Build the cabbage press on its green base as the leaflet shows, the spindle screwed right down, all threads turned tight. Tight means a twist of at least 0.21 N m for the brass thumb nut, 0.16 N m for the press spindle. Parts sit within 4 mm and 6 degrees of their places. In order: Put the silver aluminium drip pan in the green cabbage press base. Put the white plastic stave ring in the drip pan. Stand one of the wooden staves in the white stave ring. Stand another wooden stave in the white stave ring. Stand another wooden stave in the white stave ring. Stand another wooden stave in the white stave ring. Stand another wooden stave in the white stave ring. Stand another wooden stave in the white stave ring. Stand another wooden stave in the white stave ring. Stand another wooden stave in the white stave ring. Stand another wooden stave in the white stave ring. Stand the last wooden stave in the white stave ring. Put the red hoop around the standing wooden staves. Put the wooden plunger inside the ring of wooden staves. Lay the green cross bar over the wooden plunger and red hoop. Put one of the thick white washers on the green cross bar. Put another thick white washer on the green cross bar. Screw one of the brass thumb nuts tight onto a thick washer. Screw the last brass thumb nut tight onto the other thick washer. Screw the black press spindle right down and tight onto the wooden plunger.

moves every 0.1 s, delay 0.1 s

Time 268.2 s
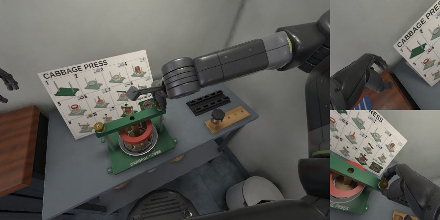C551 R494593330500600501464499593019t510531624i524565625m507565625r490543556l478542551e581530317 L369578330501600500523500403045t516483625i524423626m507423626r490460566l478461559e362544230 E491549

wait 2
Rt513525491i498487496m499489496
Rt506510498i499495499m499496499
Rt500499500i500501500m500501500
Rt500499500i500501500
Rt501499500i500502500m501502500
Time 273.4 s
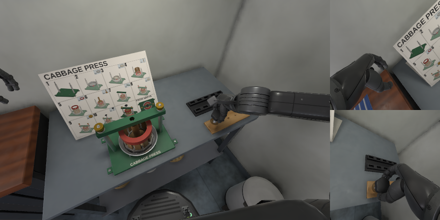C551 R556615339500600500505500600047t515514625i524576626m506577626r490540566l479539559e626549282 L368578330500600500523500403045t516483625i524423626m507423626r490460566l478461559e362544230 E491549

Rt502523495i499491498m500491497r500500497l501500497
Rt502523495i499487498m500487497r500500497
Ri499486498r500500497l501501497
Rr500500497
R501495500
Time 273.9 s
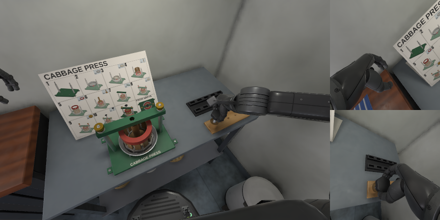C551 R556615339500600500505500600045t515517624i524577625m506578625r490540561l479540555e625549282 L368578330500600500523500403045t516483625i524423626m507423626r490460566l478461559e362544230 E491549

R501486499t501523495r500501497l500500498e502494497
R501472500e502489496
R500461500
R500450500500495500500r499501498l500501499
R500442500500487500500
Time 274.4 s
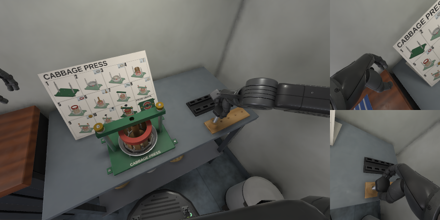C551 R556604338500600500505500600045t515517624i524577625m506577625r490541558l479540553e627544279 L368578330500600500523500403045t516483625i524423626m507423626r490460566l478461559e362544229 E491549

R499436500500481500500
R497435498500477500500i498488498r500501499l500501499
R490440494500475500500
R479448488500473501500
R464460480500473501500e493481510
